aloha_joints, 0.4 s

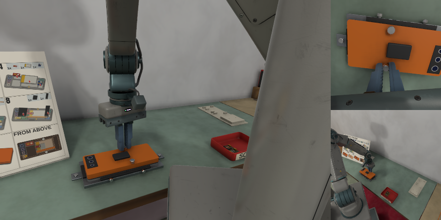R joints -96 38 -49 123 46 40 154, 290 342 43, 0 -1 -100, -66 75 -1, 11. Torso joints 482. Base. Camera -197 232 325, 94 1 -34, 3 -100 5
[-1.673, 0.668, -0.850, 2.145, 0.800, 0.697, 2.692, 0.10, 0.482, 0.000, 0.000, 0.000]

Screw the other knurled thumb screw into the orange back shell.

[-1.685, 0.667, -0.864, 2.149, 0.817, 0.695, 2.746, 0.23, 0.482, 0.000, 0.000, 0.000]
